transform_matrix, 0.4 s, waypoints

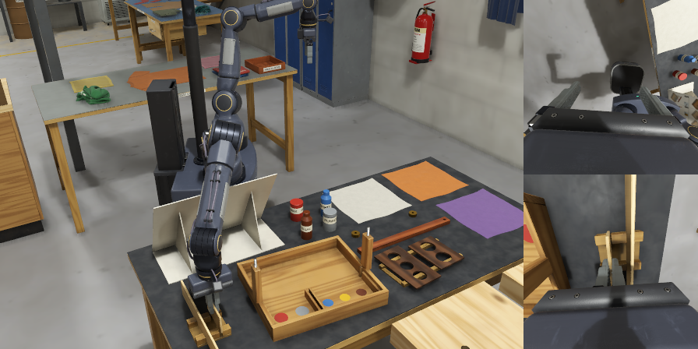R 64 -756 78, 0 0 -100, -90 -43 0, 5. L 408 271 482, 0 0 -100, 0 -100 0, 110. Base. Camera 242 -1803 1060, -2 88 -48, 100 0 -4
right matrix: 0.428 -0.904 0.002 0.064 -0.904 -0.428 -0.002 -0.756 0.002 -0.001 -1.000 0.078; gripper: 0.005
left matrix: 1.000 0.000 -0.002 0.408 0.000 -1.000 0.001 0.271 -0.002 -0.001 -1.000 0.482; gripper: 0.110
base: 0.000 0.000 0.000

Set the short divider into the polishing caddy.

right matrix: 0.428 -0.904 0.003 0.085 -0.904 -0.428 -0.002 -0.774 0.003 -0.002 -1.000 0.120; gripper: 0.000
left matrix: 1.000 0.000 -0.001 0.408 0.000 -1.000 0.000 0.272 -0.001 0.000 -1.000 0.482
